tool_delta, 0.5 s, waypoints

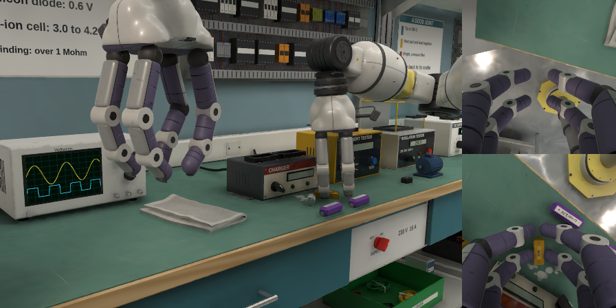R 271 276 1143, 9 100 -2, -20 0 -98, 6, tips 29 -18 232, 29 13 232, -29 21 234, -29 -22 234. L -99 116 646, 0 100 0, 56 0 83, 31, tips 29 28 235, 29 -28 235, -29 -28 235, -29 28 235. Camera 1103, 0 16 99, 100 -1 0

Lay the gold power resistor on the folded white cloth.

R504500466500501500494t500515493i500480490m500472488r500528488 L500500500500500500501t500500500i500500500m500500500r500500500
